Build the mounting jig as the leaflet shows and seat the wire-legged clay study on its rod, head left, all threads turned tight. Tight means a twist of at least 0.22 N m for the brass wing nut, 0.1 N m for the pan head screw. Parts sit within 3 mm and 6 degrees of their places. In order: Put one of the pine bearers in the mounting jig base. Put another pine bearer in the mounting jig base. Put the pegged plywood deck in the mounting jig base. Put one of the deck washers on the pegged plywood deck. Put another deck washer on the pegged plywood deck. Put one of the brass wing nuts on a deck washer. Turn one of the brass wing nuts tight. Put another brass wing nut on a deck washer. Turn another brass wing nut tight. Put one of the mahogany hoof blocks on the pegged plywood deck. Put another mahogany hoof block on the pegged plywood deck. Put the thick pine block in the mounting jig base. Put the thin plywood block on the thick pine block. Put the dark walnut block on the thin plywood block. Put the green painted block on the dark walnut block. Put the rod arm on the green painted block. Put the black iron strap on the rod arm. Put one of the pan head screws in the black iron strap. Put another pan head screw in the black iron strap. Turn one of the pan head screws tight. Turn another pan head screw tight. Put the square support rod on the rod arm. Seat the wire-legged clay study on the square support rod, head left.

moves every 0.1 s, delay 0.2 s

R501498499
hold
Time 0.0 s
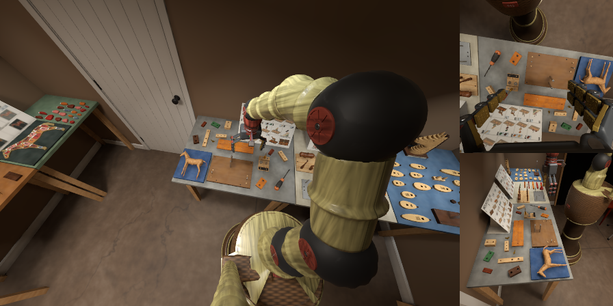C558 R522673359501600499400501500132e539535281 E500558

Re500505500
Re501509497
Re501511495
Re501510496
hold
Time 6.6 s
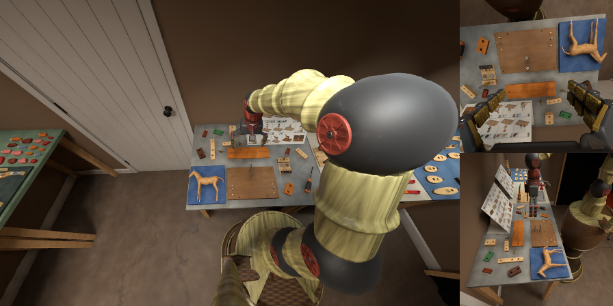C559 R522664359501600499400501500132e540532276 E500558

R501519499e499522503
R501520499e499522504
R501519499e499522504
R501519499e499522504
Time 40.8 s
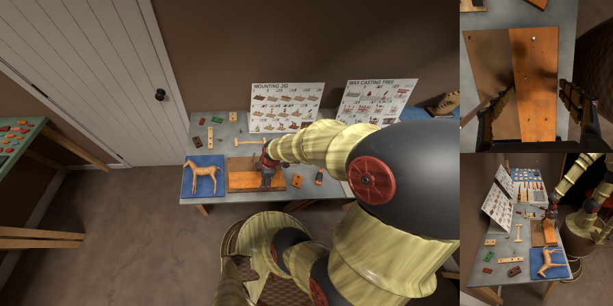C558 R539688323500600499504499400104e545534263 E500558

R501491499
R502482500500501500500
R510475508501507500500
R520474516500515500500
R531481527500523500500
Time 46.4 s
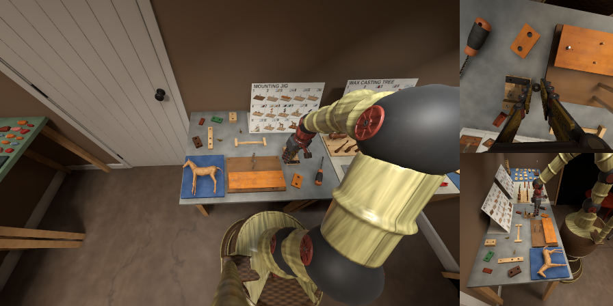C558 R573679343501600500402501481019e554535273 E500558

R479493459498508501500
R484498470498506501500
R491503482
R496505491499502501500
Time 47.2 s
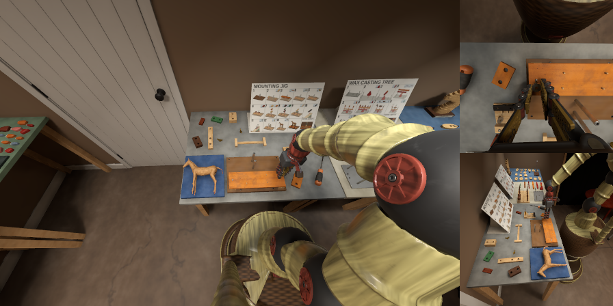C558 R565678327500600499400500492019e549532258 E500558

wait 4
R501499499
hold
hold
hold
R501499498
R501500496
R501501494
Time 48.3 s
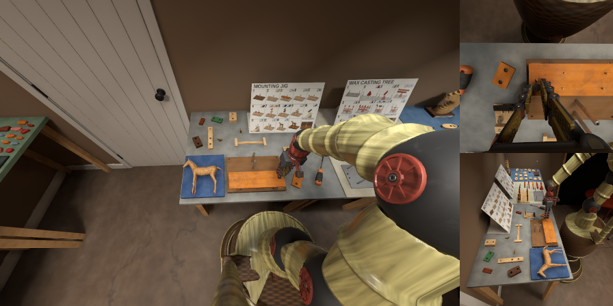C558 R565678327500600499400500492019e549532258 E500558

R501502494
R501502495
R501502496
R500503497
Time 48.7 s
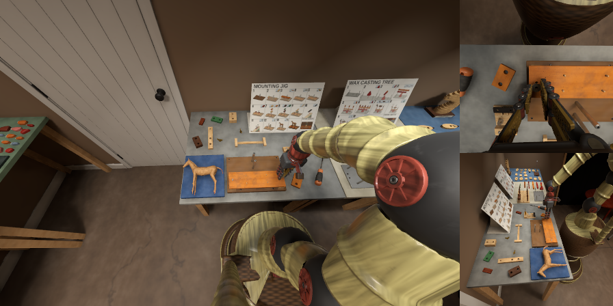C558 R565679325500600499400500492019e549532258 E500558

R500504498
R500505498
R501504499
R501504499
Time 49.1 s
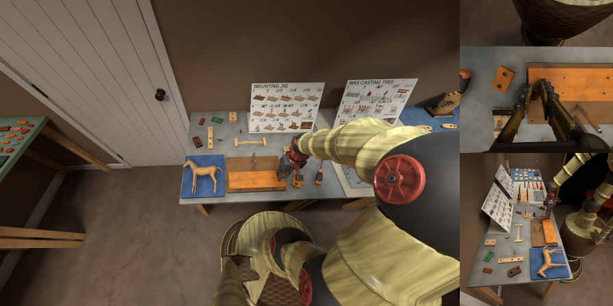C558 R565682325500600499400500492019e549533259 E500558

R501504499
R500503499
R500501499
hold
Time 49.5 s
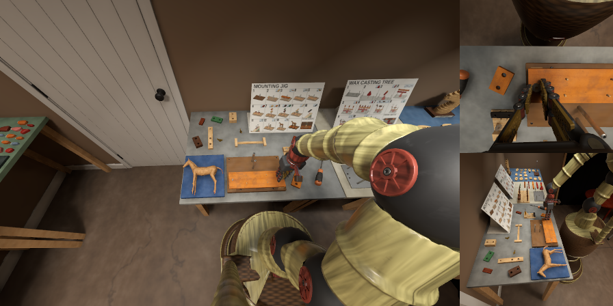C558 R565684324500600499400500492019e550533261 E500558

hold
R501499499500500500510
hold
hold
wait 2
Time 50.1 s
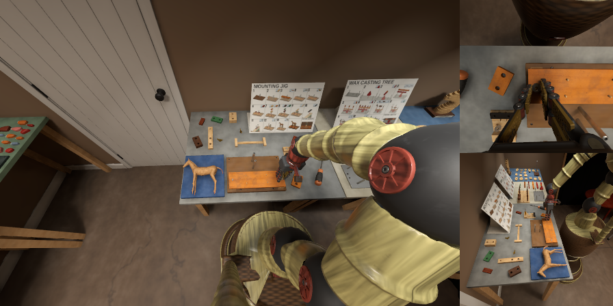C558 R565684324500600499400500492020e550533261 E500558

hold
R500499499
hold
hold
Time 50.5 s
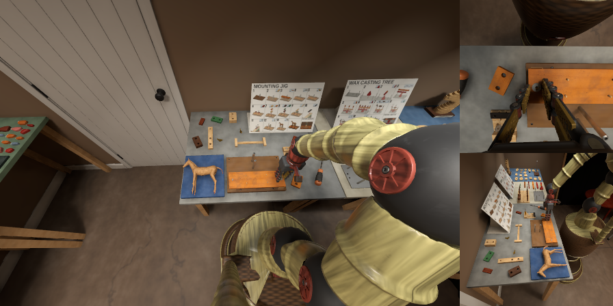C558 R565684325500600499400500492029e550533261 E500558

hold
R500490499
R503482502500500501500
R513479513500500505500
R524483524499501511485
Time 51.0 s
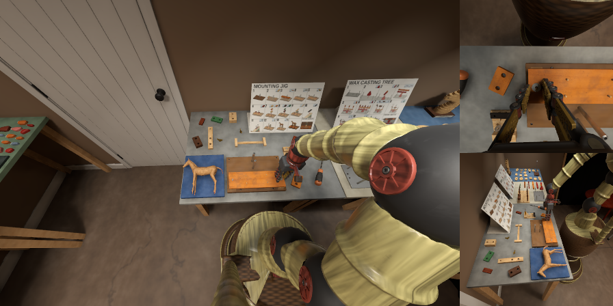C558 R565680325500600499400500492030e549532258 E500558

R533491536499501515500
R537499540499501516500
R538505541499502517500
R538506540500502517500
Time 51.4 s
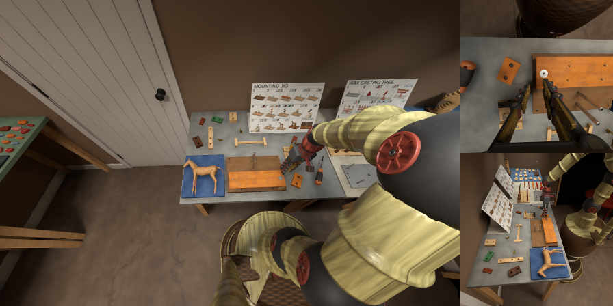C558 R575676336484599498402483493030e559535272 E500558

R537506539501502516500
R536507539501502516500
R533511537500502515500
R530515533500501513500
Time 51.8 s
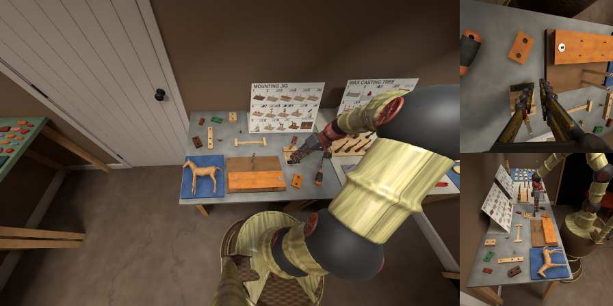C559 R590679352460592497409460496015e577546291 E500558

R520517522501501509500
R509514511501501505500
R501508503
hold
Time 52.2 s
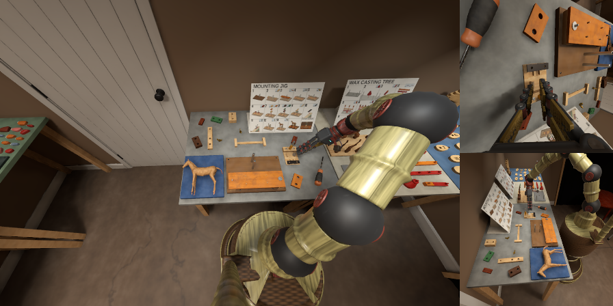C559 R600686364444583497417444497014e590559302 E500558

R499500500
hold
hold
hold
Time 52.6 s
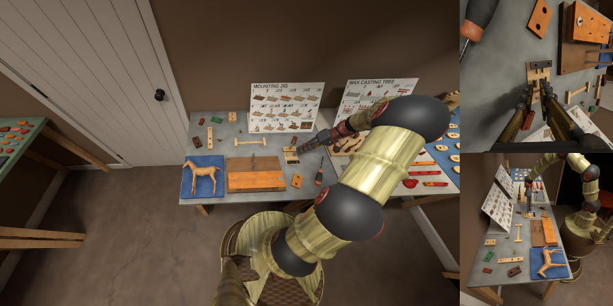C559 R601687365444583498417444498014e591560304 E500558

hold
hold
R498497499
hold
R498498498
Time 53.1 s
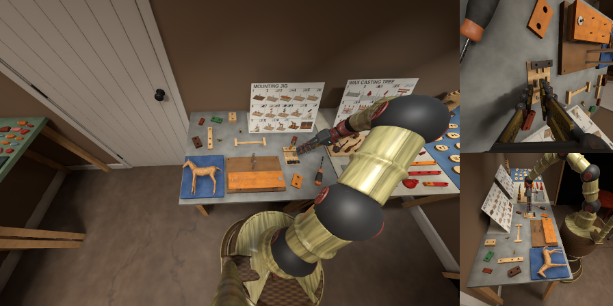C559 R601687365444583498417444498014e591560304 E500558

hold
R499498499
hold
R497500499
R493505499
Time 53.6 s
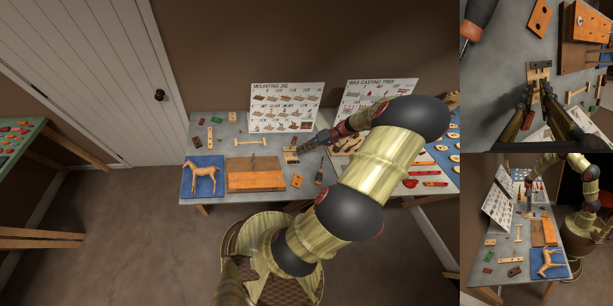C559 R601687365444583498417444498015e591560303 E500558

R491508499
R491509499
R493507499
hold
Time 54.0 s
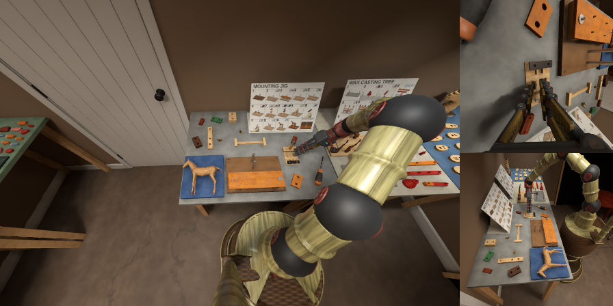C559 R598691365444583498417444497014e590561304 E500558

hold
R499498498500500500486
hold
R499499499
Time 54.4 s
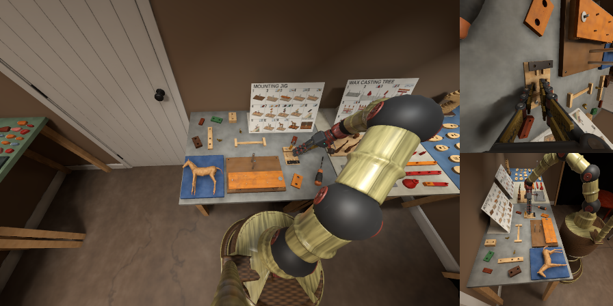C559 R597692365444583498417444498015e590561305 E500558

hold
hold
hold
hold
hold
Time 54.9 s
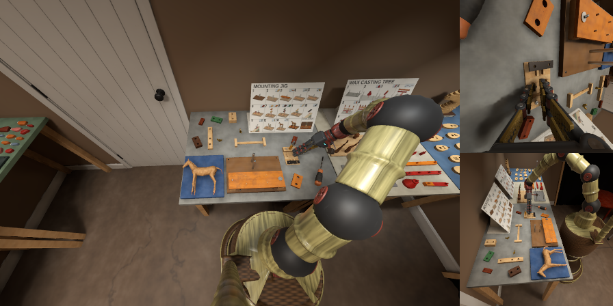C559 R597692365444583498417444498014e590561305 E500558

hold
hold
hold
hold
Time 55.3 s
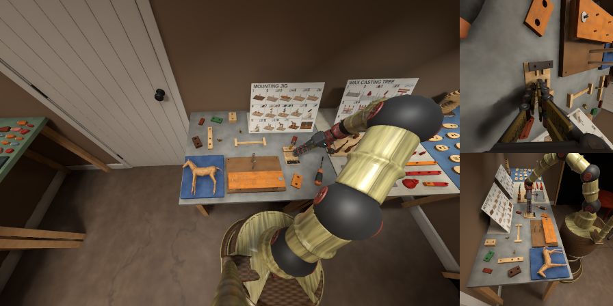C559 R597692365444583498417444498003e590561305 E500558

hold
hold
hold
hold
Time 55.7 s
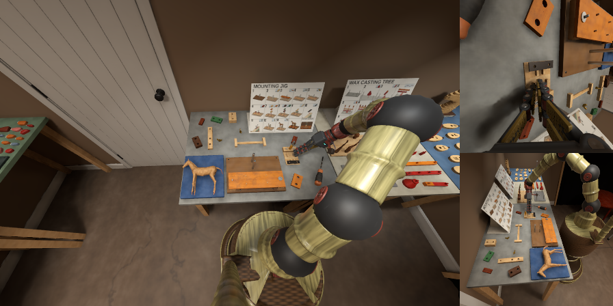C559 R597692365444583498417444498002e590561305 E500558

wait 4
R498491499
R495483497
R483477492
R469477486
R457482482
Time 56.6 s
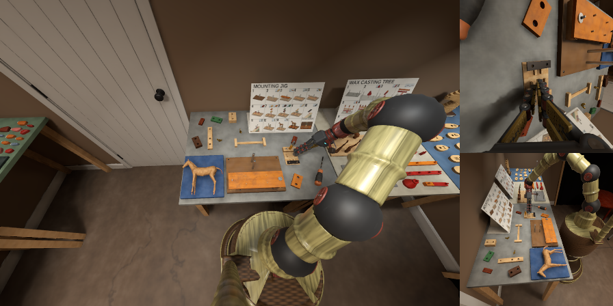C559 R596688364444583498417444498002e587557302 E500558

R452488479
R450494479
R451497479
R453501480499500501500
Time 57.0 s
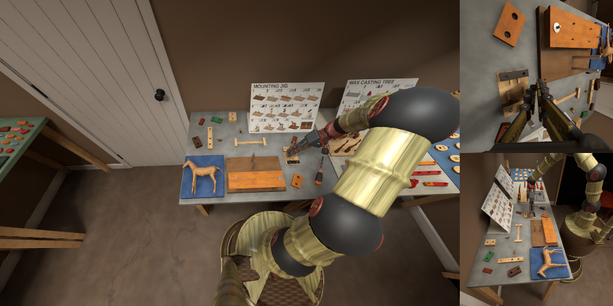C559 R579682357445583498417445498002e576548295 E500558

R458505482
R471509487
R484511492
R494508496
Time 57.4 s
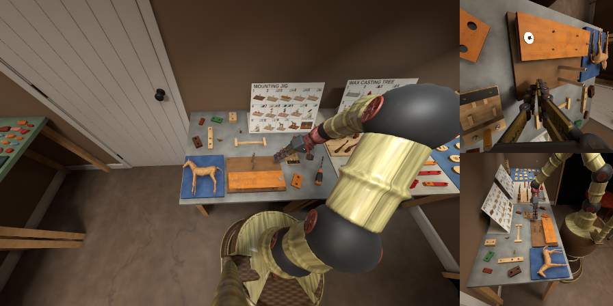C558 R561683350444583497417444498002e569545291 E500558

hold
hold
R500498499
hold
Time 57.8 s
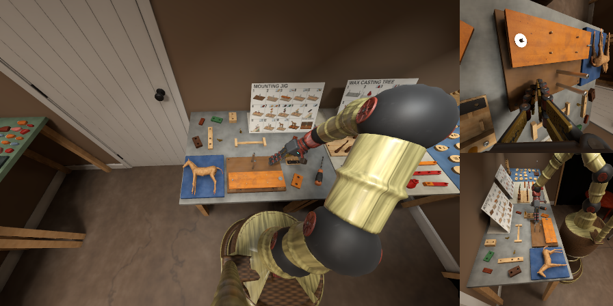C559 R558686348444583497417444498002e569546292 E500558

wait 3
R500499499
hold
hold
R500499500
hold
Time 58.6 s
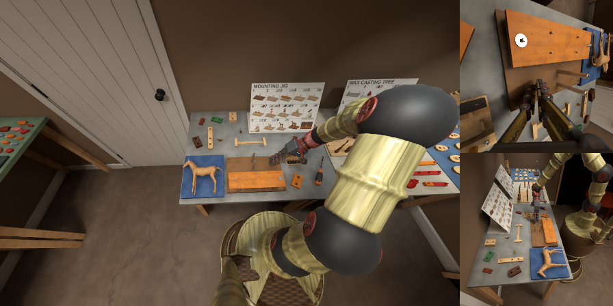C558 R558687349444583497417444498002e569546292 E500558

R500499499
R500501498
R499503498
R498504499
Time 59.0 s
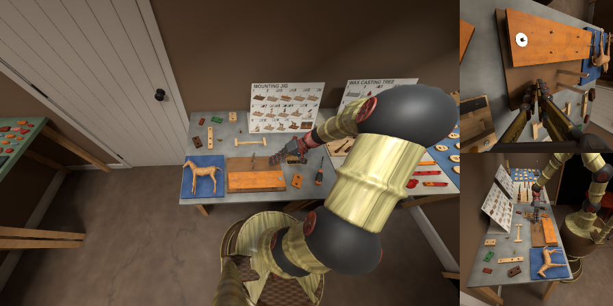C558 R558687349444583497417444498002e569547292 E500558

R498503499500500500510
R499502499500500500507
hold
hold
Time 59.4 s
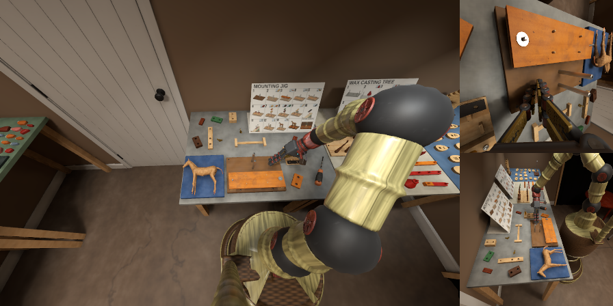C559 R558689349444583497417444498002e569547293 E500558

hold
hold
hold
hold
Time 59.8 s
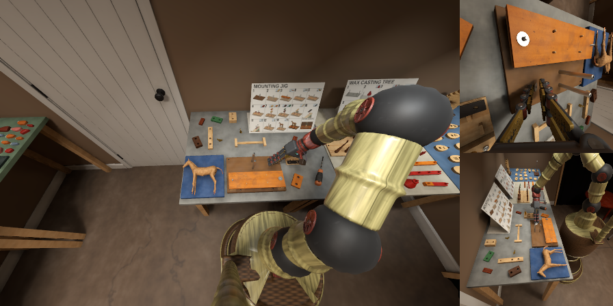C559 R558689349444583497417444498013e569548293 E500558

hold
hold
R502498499
R505496499
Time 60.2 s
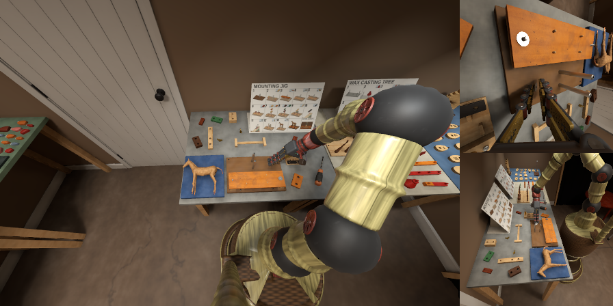C558 R558689349444583497417444498013e569548293 E500558

R507492499
R506488499500500498517
R500488499500499488500
R494491499500499476500
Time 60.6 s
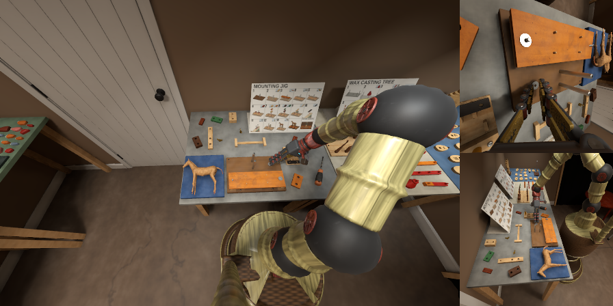C559 R560686348446584497416446498013e569546292 E500558

R489495499501500468500
R488498499502500466500
R491499500502500473500
R494499501501500482500
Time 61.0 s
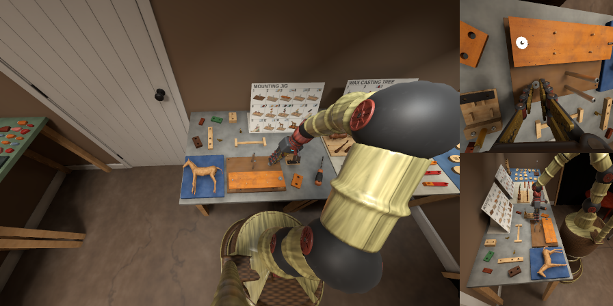C558 R557685349487599498401486497025e555538282 E500558

R498499500500500490500
hold
hold
hold
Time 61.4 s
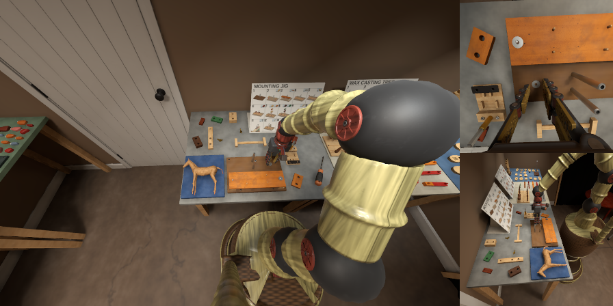C558 R556685349499600498400499497030e550537280 E500558

R501499499
hold
hold
R501499499
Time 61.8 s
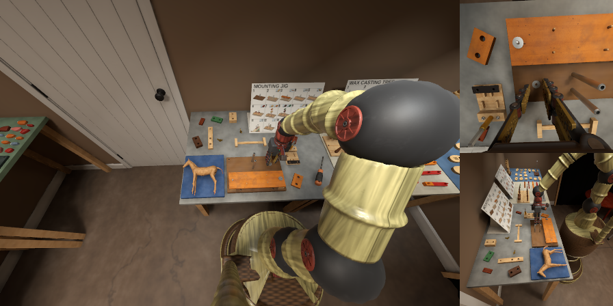C558 R556685349499600498400499497030e550537280 E500558

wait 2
R501505499501500499500
R501511499
R500514498
R500511499
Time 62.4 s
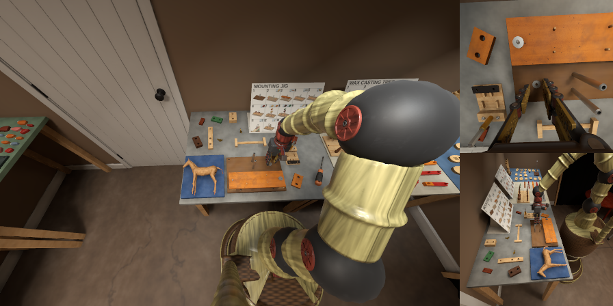C558 R556687349500600499400500497030e550538282 E500558

R501506499
R501501499
hold
R500500499500500500490
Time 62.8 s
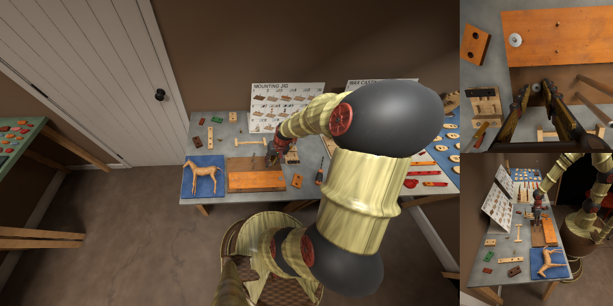C558 R556691349500600499400500497030e550539284 E500558

R500500499500500500490
R501500499500500500490
hold
hold
R500500499500500500486
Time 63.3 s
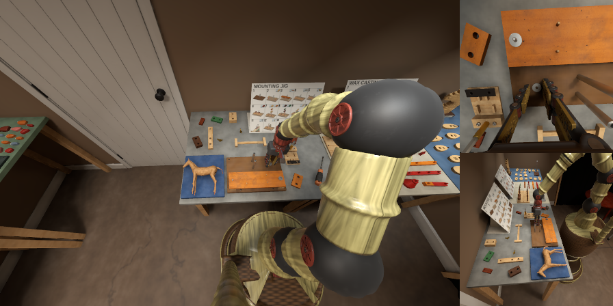C558 R556691349500600499400500497026e550539285 E500558

hold
hold
hold
hold
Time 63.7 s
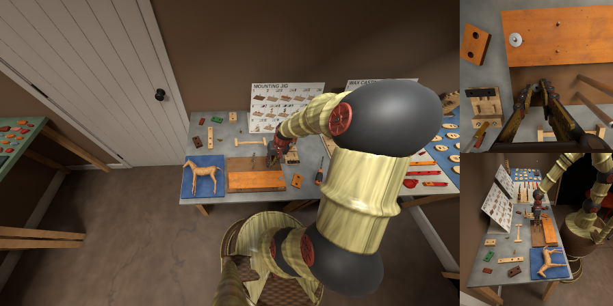C558 R556691349500600499400500497020e550539285 E500558

hold
hold
hold
R501499499500500500504
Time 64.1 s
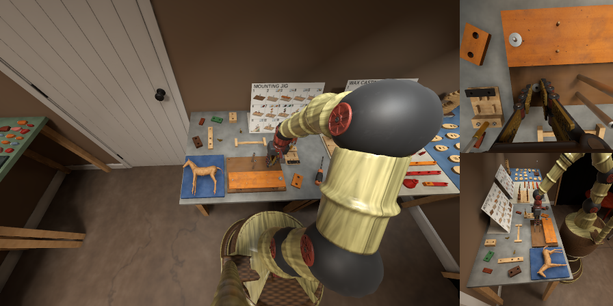C558 R556691349500600499400500497019e550539285 E500558

hold
hold
hold
hold
hold
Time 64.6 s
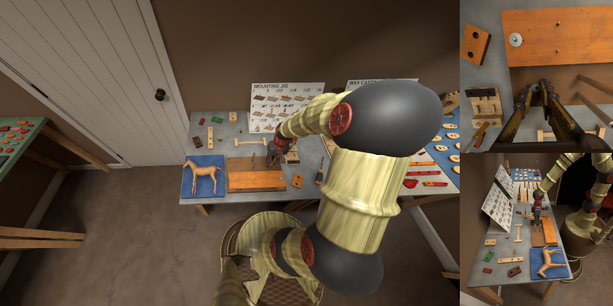C558 R556691349500600499400500497019e550539285 E500558

R500490499
R500480498
R498466498
R496457496
R490451495
R482451491
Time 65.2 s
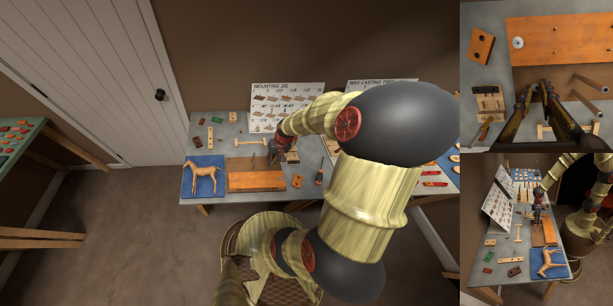C558 R555679348500600500400500497019e549535275 E500558

R471459487
R461470482
R454486479
R452498477
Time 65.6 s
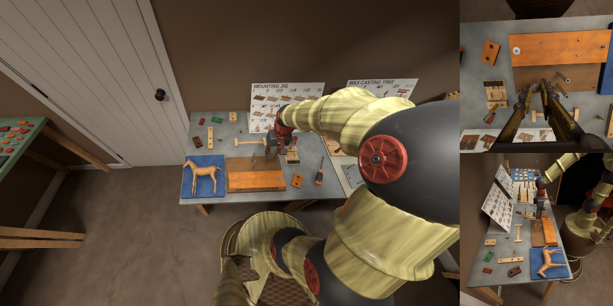C558 R544663344501600500400501497019e546530260 E500558

R451508477499500502500
R451512478
R452515477
R453516477
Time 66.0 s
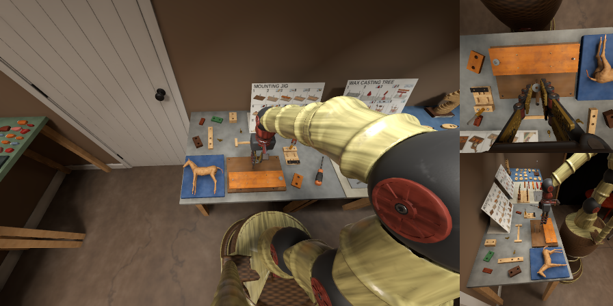C558 R527664336502600499400502497019e544530256 E500558

R456519478
R462521481
R475521487
R488517493
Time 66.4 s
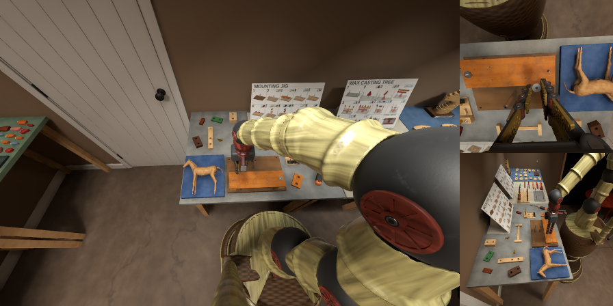C558 R506673327502600499400502497019e540531259 E500558

R496510497
hold
R500500499
hold
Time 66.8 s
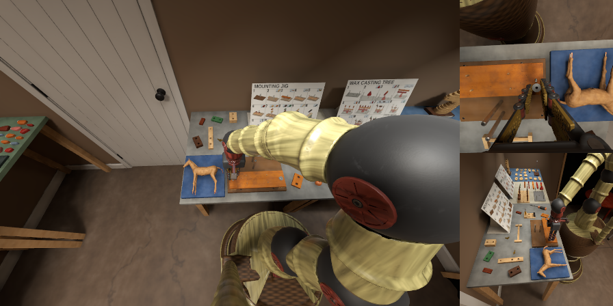C558 R503678325500600499400500497019e538532262 E500558

R501499499
hold
hold
hold
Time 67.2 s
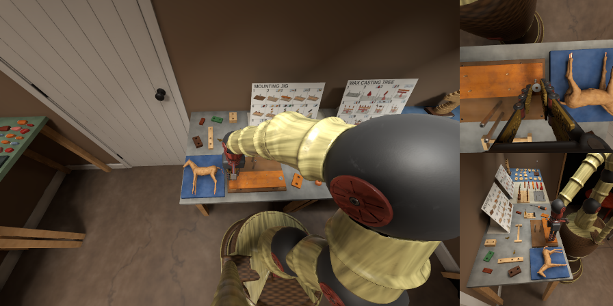C558 R503678325500600499400500497019e538532262 E500558

R501498499
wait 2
R501499498
R502500496
R502501494
R502501494
R502501494
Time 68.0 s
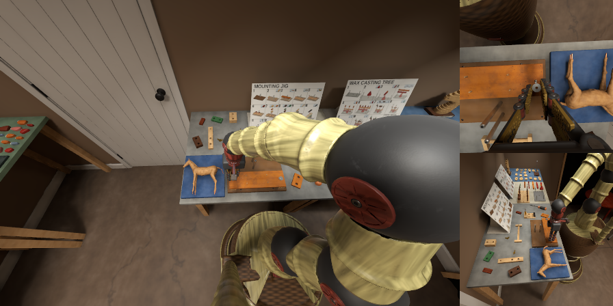C558 R503679324500600499400500497019e538532262 E500558

R502502495
R502503496
R501504498
R501504499
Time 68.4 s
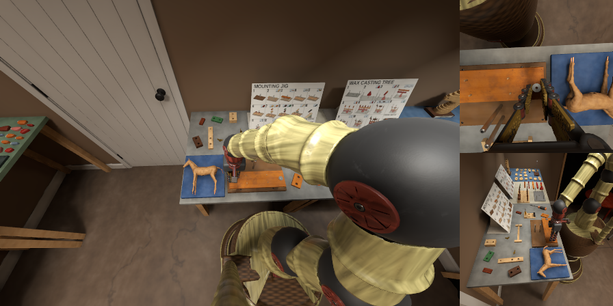C558 R503680322500600499400500497019e538533262 E500558

R501504499
R502504499
R502504498
R501503499
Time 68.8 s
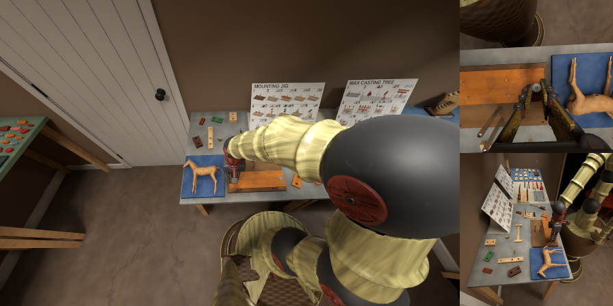C558 R504683322500600499400500497019e537533263 E500558

hold
hold
hold
R501498499500500500511
